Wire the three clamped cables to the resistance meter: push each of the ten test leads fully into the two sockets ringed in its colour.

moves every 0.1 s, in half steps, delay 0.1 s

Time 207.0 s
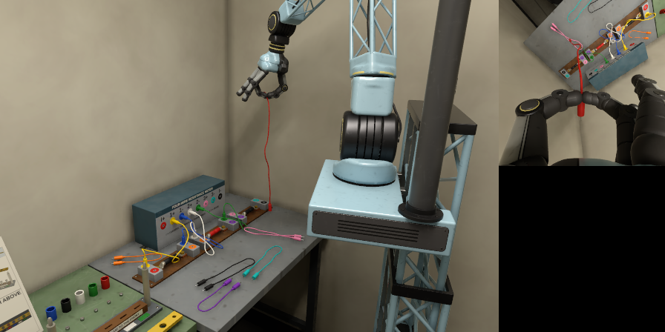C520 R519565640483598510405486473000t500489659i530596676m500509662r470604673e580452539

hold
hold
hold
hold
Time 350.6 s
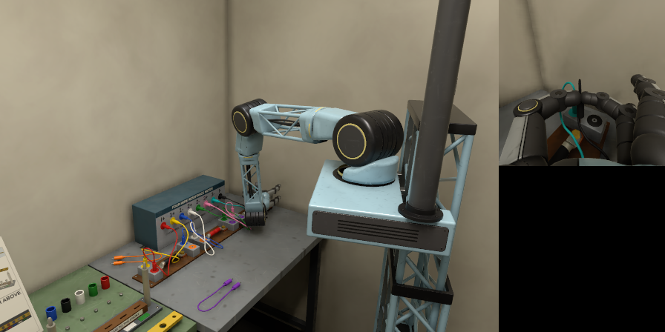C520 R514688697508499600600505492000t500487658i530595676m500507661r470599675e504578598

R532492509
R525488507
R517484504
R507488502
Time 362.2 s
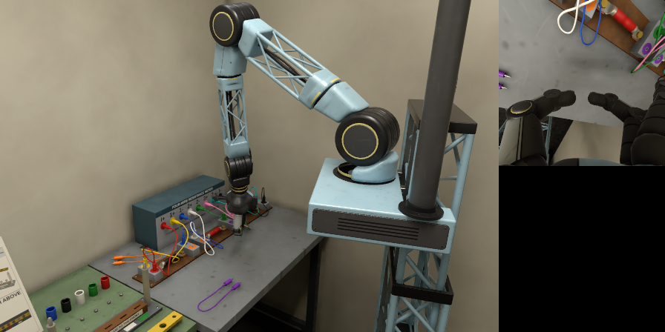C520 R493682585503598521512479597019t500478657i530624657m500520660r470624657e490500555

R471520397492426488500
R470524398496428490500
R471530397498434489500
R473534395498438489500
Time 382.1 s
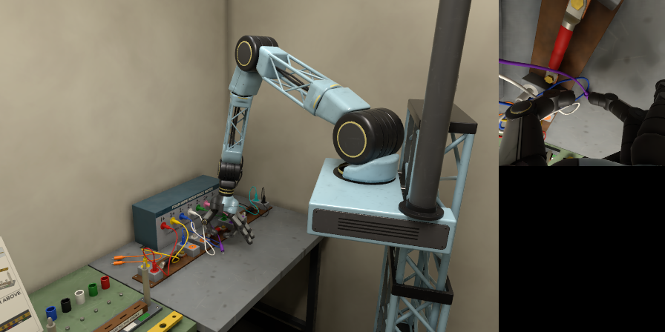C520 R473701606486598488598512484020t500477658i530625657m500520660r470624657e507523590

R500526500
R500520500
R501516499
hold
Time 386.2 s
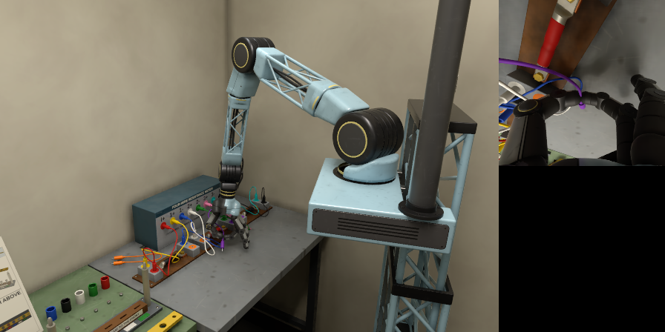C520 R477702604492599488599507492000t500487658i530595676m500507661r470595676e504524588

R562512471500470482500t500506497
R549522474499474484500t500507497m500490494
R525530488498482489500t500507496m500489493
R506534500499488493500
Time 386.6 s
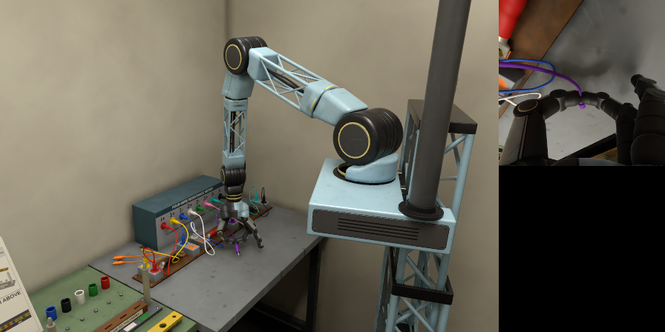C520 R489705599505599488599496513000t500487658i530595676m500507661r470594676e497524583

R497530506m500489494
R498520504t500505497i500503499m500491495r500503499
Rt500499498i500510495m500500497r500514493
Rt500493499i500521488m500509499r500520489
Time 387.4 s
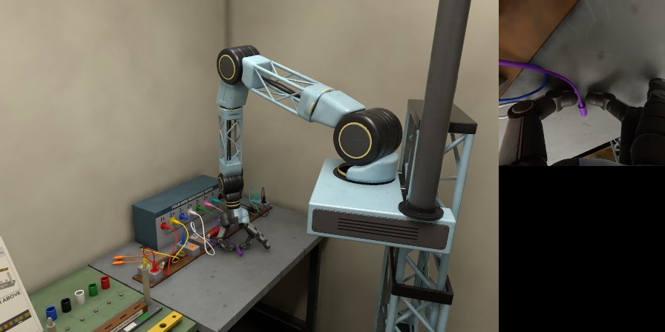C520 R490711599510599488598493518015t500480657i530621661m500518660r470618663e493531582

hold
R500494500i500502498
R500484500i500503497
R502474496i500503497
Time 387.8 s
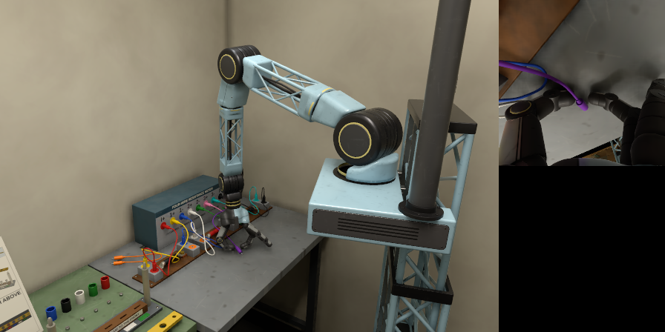C520 R490711599509599488598493518020t500477657i530621660m500520660r470624657e494531582

R502464487i500504496
R504458480
R503456476
R502464479
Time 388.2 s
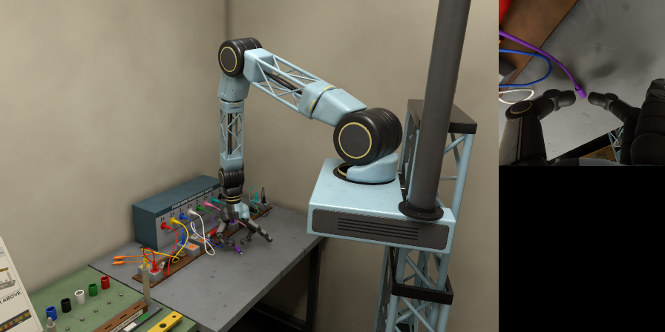C520 R491704597509599488598493518020t500478657i530621660m500520660r470624657e494524579

hold
hold
hold
hold
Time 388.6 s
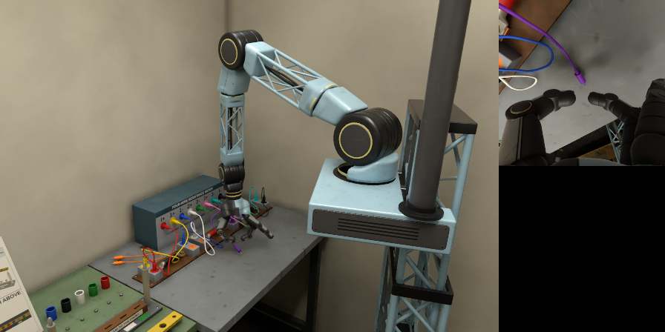C520 R491699594509599488598493518020t500478657i530621660m500520660r470624657e495519577

R501498499
hold
R500500500
hold
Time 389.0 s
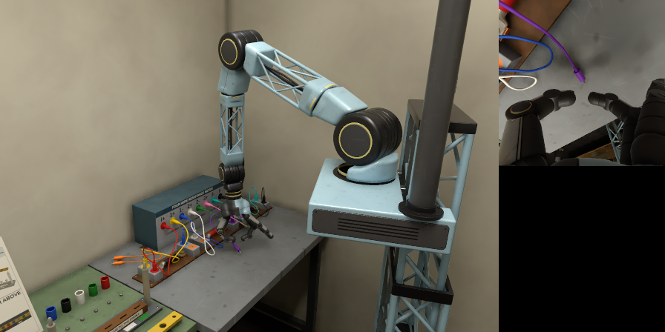C520 R491699594509599488598493518020t500478657i530621660m500520660r470624657e495519577

hold
hold
hold
hold
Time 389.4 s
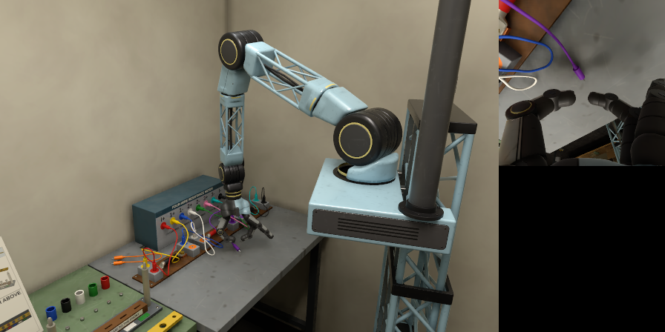C520 R491699594509599488598493518020t500478657i530621660m500520660r470624657e495519577

hold
hold
hold
hold
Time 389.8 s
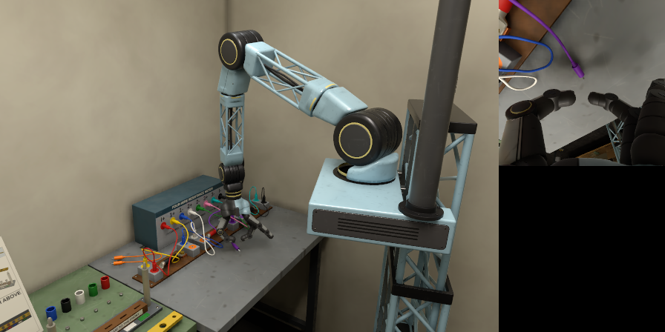C520 R491699594509599488598493518020t500478657i530621660m500520660r470624657e495519577

hold
hold
hold
hold
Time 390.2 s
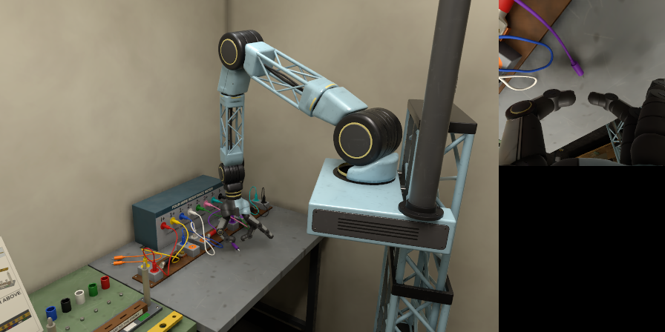C520 R491699594509599488598493518020t500478657i530621660m500520660r470624657e495519577

hold
hold
R499498501500496500500
R494484511507478505500
R486470523515458511500
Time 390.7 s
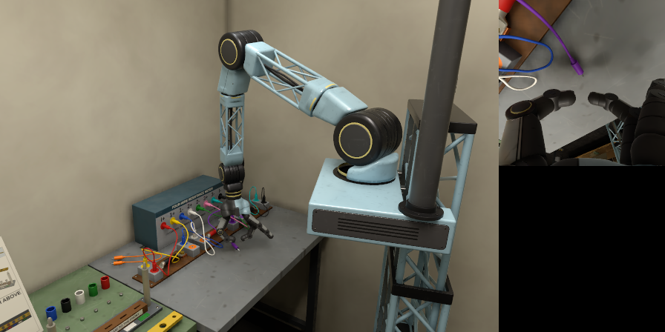C520 R491699595509599488598493519020t500478657i530621660m500520660r470624657e494519577

R481468536522440512500
R480480540525432510500
R481506530519448507500
R489524518511472503500
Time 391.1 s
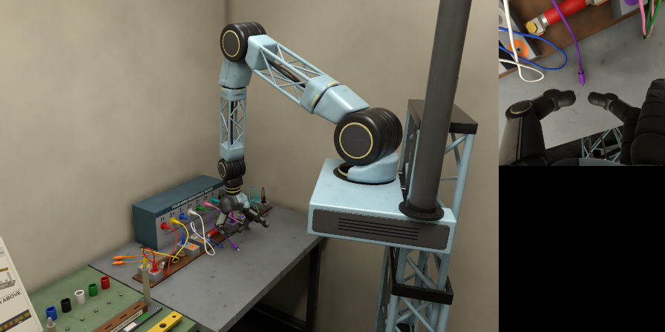C520 R487694602503600504583495555020t500478657i530621660m500520660r470624657e496513574

R497522508506490500500
hold
hold
R501500499
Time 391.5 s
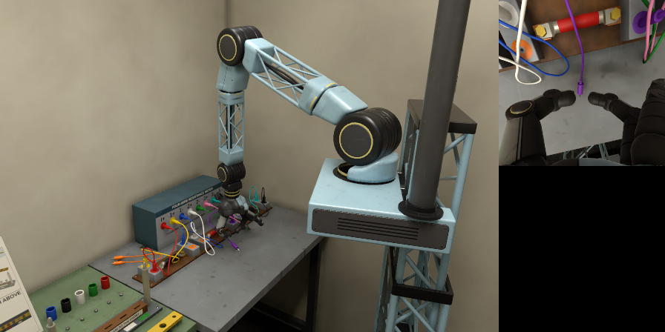C520 R486697604501599510576492565020t500478657i530621660m500520660r470624657e494516574

hold
hold
hold
R496520504499498501500
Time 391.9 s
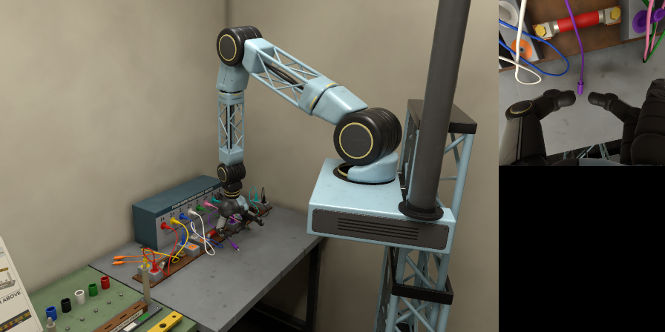C520 R486697604501599510576492565020t500478657i530621660m500520660r470624657e494516574

R491540511
R491550514
R492546512
R500536508500500500500
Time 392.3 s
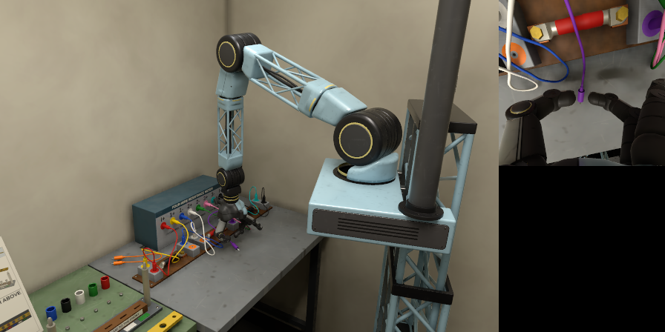C520 R484704606501600509575493565020t500478657i530621660m500520660r470625657e493523577

R501528507
R501516504
hold
hold
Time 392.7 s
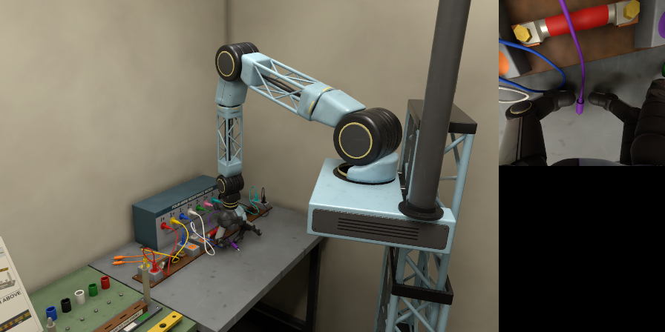C520 R484710607501600509575493565020t500478657i530621660m500520660r470625657e492529579

Rt500501500i500503497m500498500
Rt500505500m500495500
hold
Rm500495500
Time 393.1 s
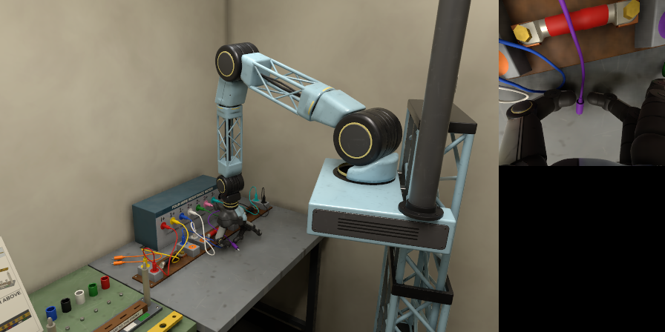C520 R484710607501600509575493565015t500480657i530621661m500518660r470625657e492529579

Rt500503500m500495500
Rt500503500m500495500
Rt500503500m500495500
Rt500504500m500495500
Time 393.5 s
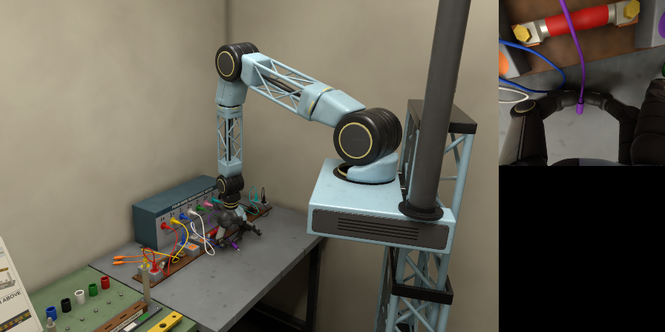C520 R484710607501600509575493565006t500483658i530620661m500512660r470625657e492529579

Rt500499500m500499500
Rt500507496i500502498m500487493r500497503
Rt500515490i500499501m500475482r500495505
Rt500521485i500495504m500468474r500493506
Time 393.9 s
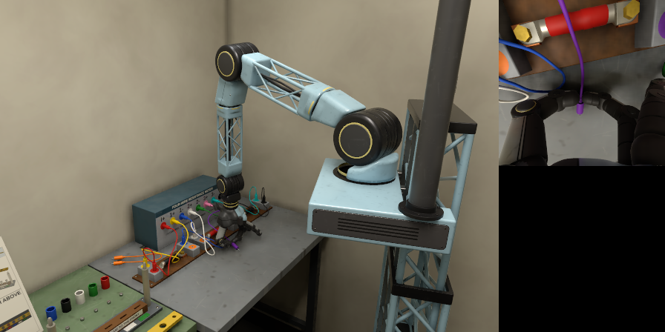C520 R484710607501600509575493565001t500485657i530619662m500509660r470624658e492529579

R500498500t500521487i500493505m500469476r500492506
R500488500i500493505r500492506
R500478500i500493505r500492506
R500464500i500492505r500492505
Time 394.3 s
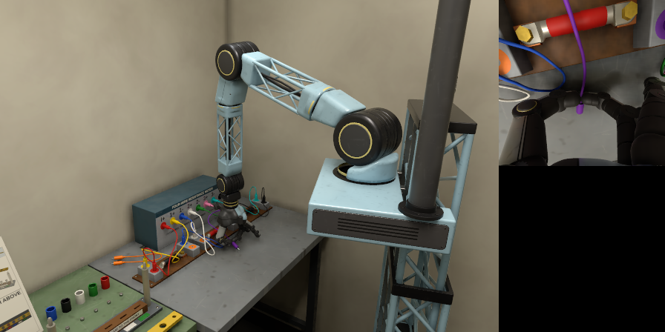C520 R484709607501600509575493565000t500487657i530612667m500508659r470614665e492528579

R500458500i500493505m500469476r500492505
R500470500t500520487i500495503r500492505
Ri500497502r500492505
Ri500500499r500492505
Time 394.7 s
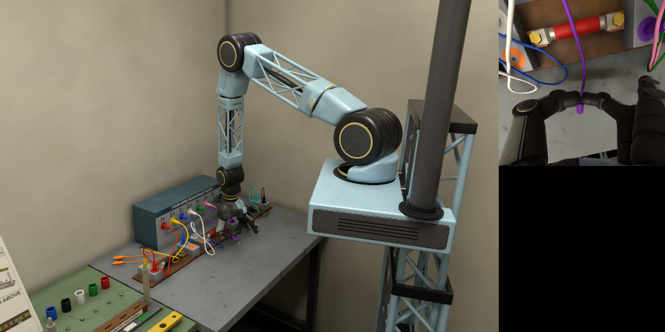C520 R484702607501600509575493565000t500487657i530605672m500509659r470605671e493521577

Ri500499500r500494503
hold
Ri500495503
R500494500i500495503r500498501
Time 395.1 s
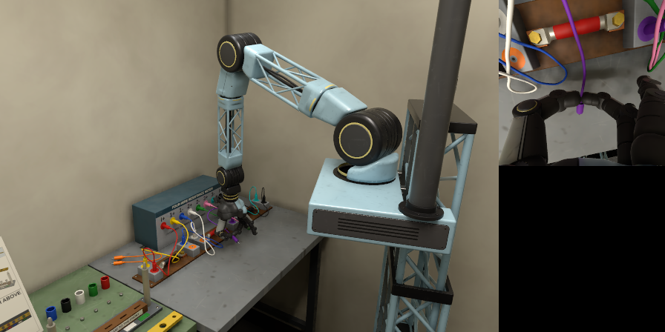C520 R484702607501600509575493565000t500487657i530603672m500509659r470598675e493521577

R501472504
R502444514
R508424539500498500500
R515418564500494500500
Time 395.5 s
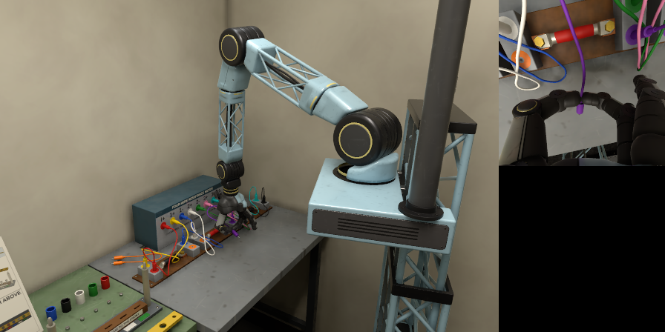C520 R484694609501600510575493565000t500487657i530599675m500509659r470596676e495516576

R521430583504492504500
R524452586511494512500
R522474572521494524500
R519488553531496531500e593490561
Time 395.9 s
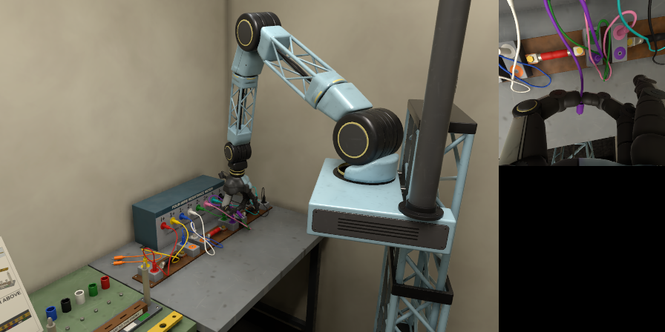C520 R489681627495599515573493569000t500487657i530599675m500509659r470596676e508505580

R515494540536496537500e589504563
R511498533536496540500
R508500530536498540500
R511502530536500540500
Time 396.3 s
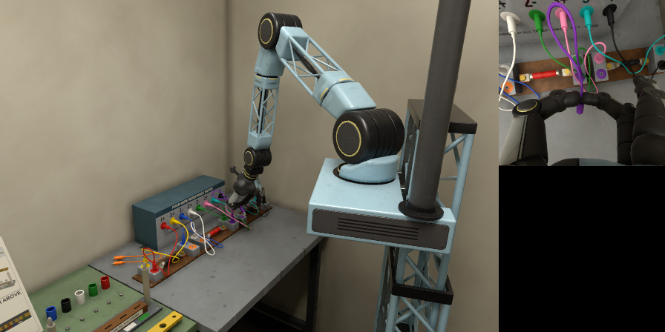C520 R491680636470588538572494569000t500487657i530599675m500509659r470596676e526506592

R508502530536498540500
R508504530536498540500
R511504533538498542500
R511506536539498543500
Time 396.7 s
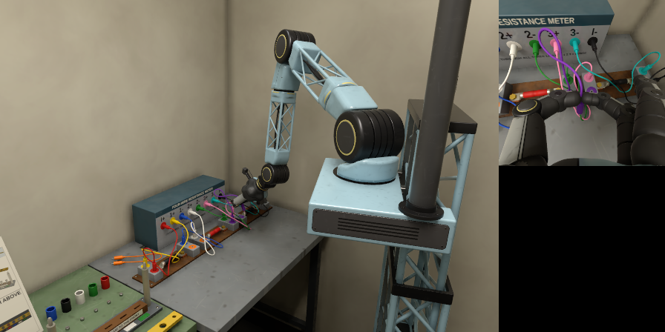C520 R493680644449564557572496569000t500487657i530599675m500509659r470596676e540518606

R508508539539498543500
R503514545538498542500
R497522541530498533500e528620531
R487530531517500519500e503586516
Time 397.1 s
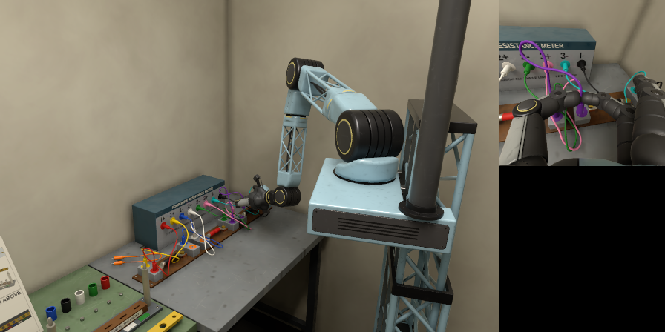C520 R495681653435531569572498569000t500487657i530599675m500509659r470596676e552542617

R484528518
R488516508
R499506501
hold
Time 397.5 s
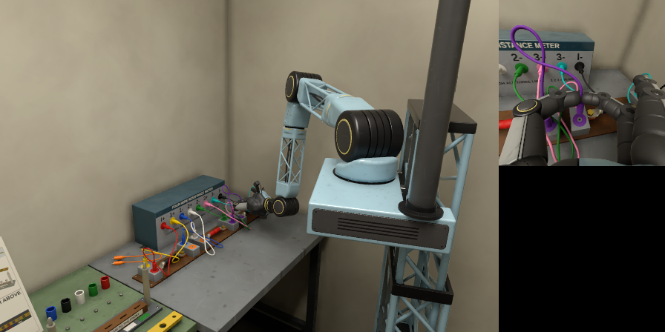C520 R492685657433524571572498569000t500487657i530599675m500509659r470596676e552554619

hold
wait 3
R499506501494500497500
R498514504492500494500
R498516504
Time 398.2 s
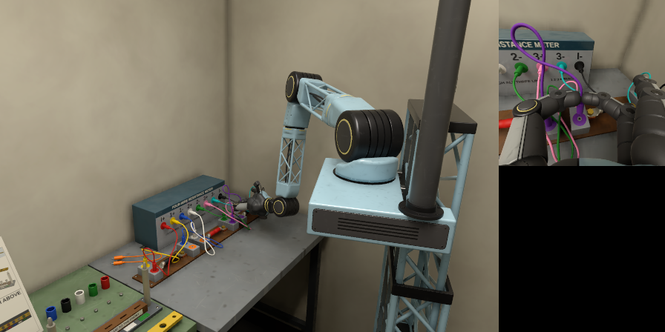C520 R492686657434526570572499569000t500487657i530599675m500509659r470596676e552554619

R499516501
R499512499
R499510499
R500508500
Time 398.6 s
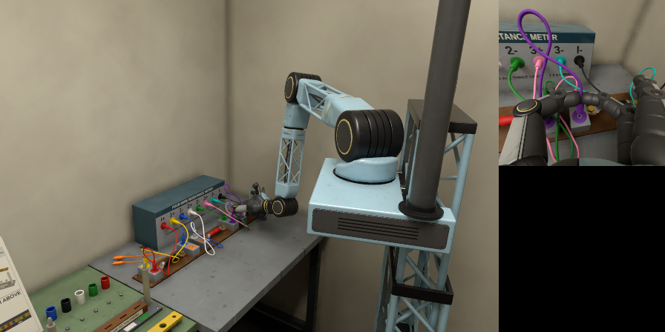C520 R492689658434529570572499569000t500487657i530599675m500509659r470596676e551555619

R500508500
R501504499
R501504499
R503504497
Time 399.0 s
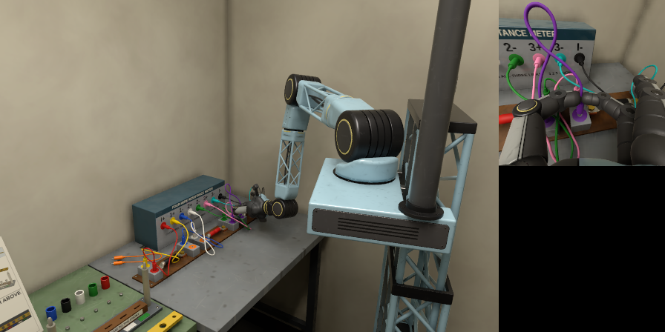C520 R492690658434529570572499569000t500487657i530599675m500509659r470596676e551557619

R504504496
hold
hold
R501502499
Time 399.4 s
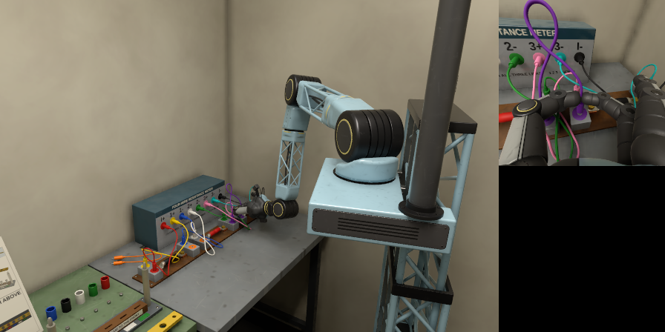C520 R492691657434528570572499569000t500487657i530599675m500509659r470596676e551557619

hold
hold
R501508499
R503512497
R503516497
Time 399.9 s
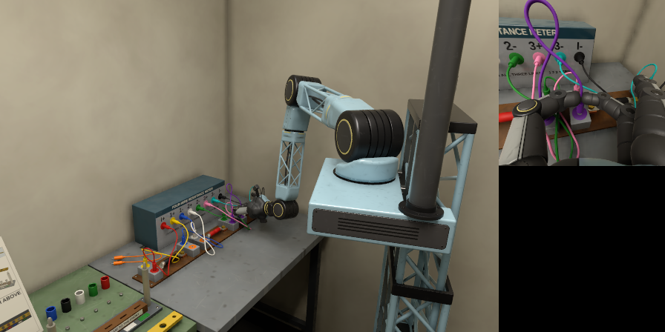C520 R492691657434528570572499569000t500487657i530599675m500509659r470596676e551558619

R501518499
R501520499
R503522497
hold
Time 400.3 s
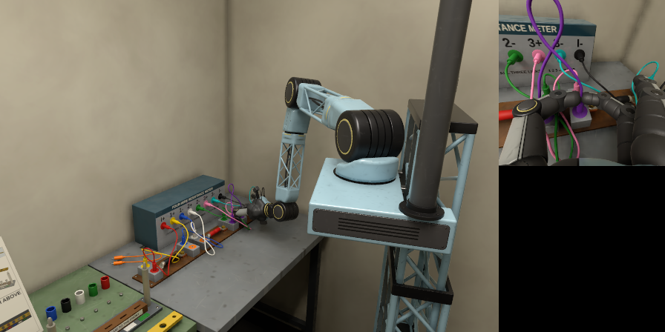C520 R493693657434528570572499569000t500487657i530599675m500509659r470596676e551560619

R503514497
hold
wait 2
R503506497
R503500497i500501499
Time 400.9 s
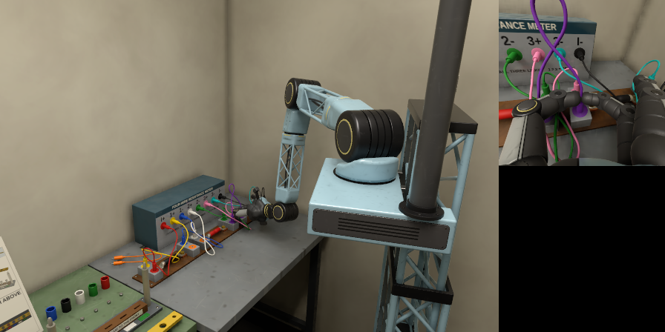C520 R492694657434528570572499569000t500487657i530599675m500509659r470596676e551561619

R503500497t500513491i500507496m500478484r500507496
Rt500501498i500514491m500496495r500520488
Rt500492501i500516490m500510500r500520488
Rt500491502i500516489m500512501r500516489
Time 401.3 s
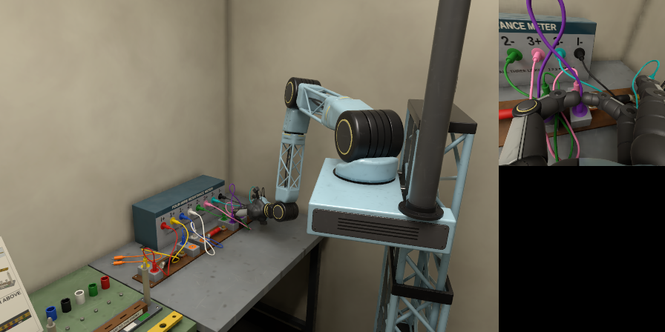C520 R493694657434529570572499569000t500486657i530604672m500509659r470603673e551560619

Rt500491501i500515489m500513501r500513489
Rt500495500m500506501r500509492
Rt500497500m500501500
hold
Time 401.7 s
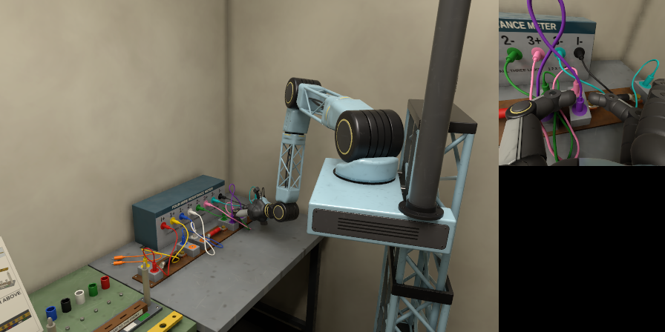C520 R493694657434529570572499569021t500478658i530623659m500521660r470622659e551560619

hold
hold
R520494477
R538484452500500497500t500500501
R533456435499504490500
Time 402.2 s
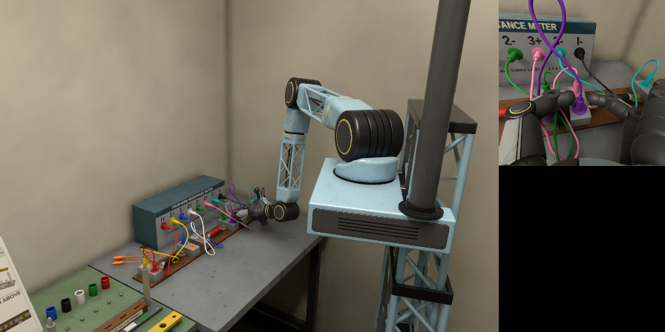C520 R493694657434529570572499569020t500477658i530623659m500520660r470624657e552560620

R509430430500506479500t500501500
R485418433506504462500e446384468
R472416442514498447500e418374448
R469420450517492441500
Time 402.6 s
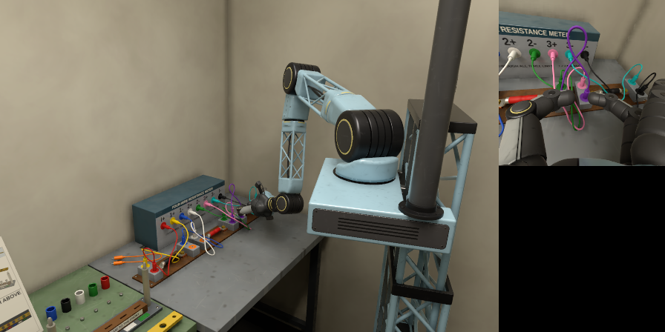C520 R497681641441538572573487567020t500477658i530623659m500520660r470624657e547543616

R467424454516488440500
R467428457514486438500
R467434460513484443500
R466440463511482444500
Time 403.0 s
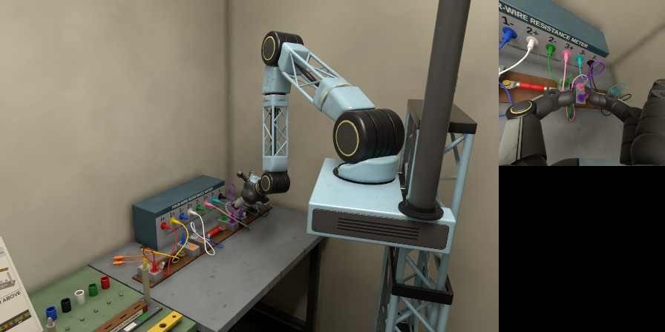C520 R492668632453550573558455568020t500477658i530623659m500520660r470624657e527517599

R466448466510482445500
R462456467507480448500
R458464468504480451500
R458470471504480453500
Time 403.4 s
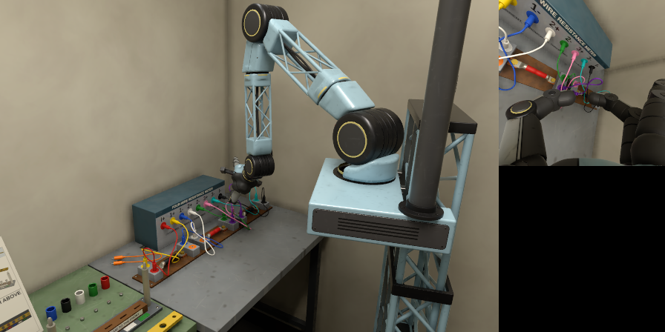C520 R486656625464560572526433569020t500477658i530623659m500520660r470624657e512498577

R458476471502478455500
R456484472501478456500
R456488475501478459500
R456492475502476460500
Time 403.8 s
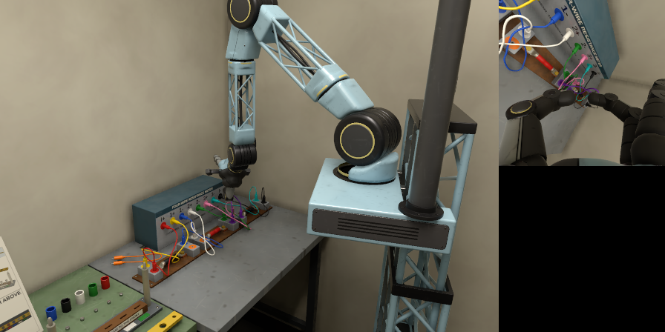C520 R476651617476569568487428569020t500477658i530623659m500520660r470624657e501489556

R459492478499478463500
R461494481497478467500
R464496481497478470500
R465500483497478470500
